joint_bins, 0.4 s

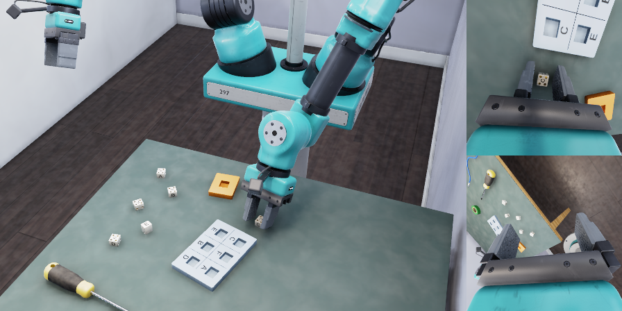R joints 2 16 113 -31 23 -126, 618 -354 249, 50 9 -86, -47 -81 -36, 94. L joints -1 45 115 -110 14 -87, 689 157 27, 43 -9 -90, -20 -98 0, 32. Camera 1419 416 778, -73 -32 -61, -40 92 0

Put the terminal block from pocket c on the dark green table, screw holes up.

128 128 128 128 128 128 255 118 112 135 174 129 89 108
